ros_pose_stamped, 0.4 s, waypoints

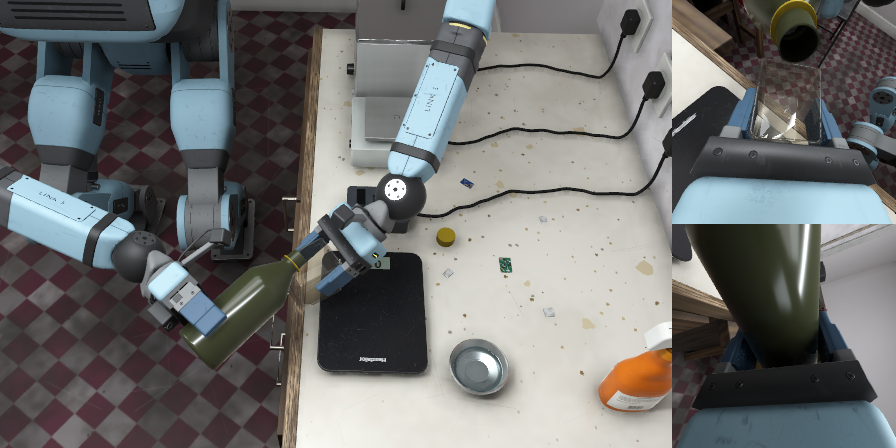R 686 321 849, 66 75 -4, 14 -8 99, 70. L 559 449 811, 49 -73 -47, -83 -55 0, 60. Camera 1095 494 1670, -59 -1 -81, -3 100 0
right_pose: {position: {x: 0.6862, y: 0.3211, z: 0.8488}, orientation: {x: 0.306, y: 0.651, z: 0.668, w: 0.191}}
right_gripper: {position: 0.0697}
left_pose: {position: {x: 0.5589, y: 0.4486, z: 0.8107}, orientation: {x: 0.755, y: -0.406, z: 0.454, w: 0.242}}
left_gripper: {position: 0.0597}

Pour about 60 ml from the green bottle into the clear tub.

right_pose: {position: {x: 0.6862, y: 0.3214, z: 0.8676}, orientation: {x: 0.260, y: 0.672, z: 0.651, w: 0.240}}
right_gripper: {position: 0.0641}
left_pose: {position: {x: 0.5588, y: 0.4485, z: 0.8110}, orientation: {x: 0.755, y: -0.406, z: 0.454, w: 0.242}}
left_gripper: {position: 0.0564}
